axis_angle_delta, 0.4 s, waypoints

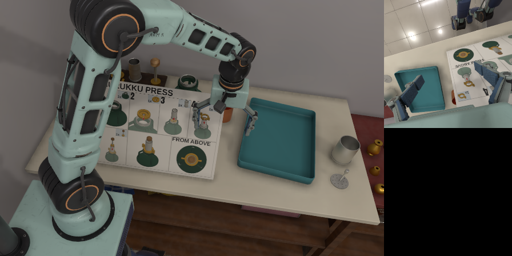R 338 -317 240, 0 0 -100, 0 100 0, 138. Base. Camera -319 -268 964, 67 4 -75, 13 -99 6

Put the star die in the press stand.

position: 3.0 3.3 6.1; rotation: 0.18 -0.41 -0.89 3.6
base: 0.0 0.0 0.0
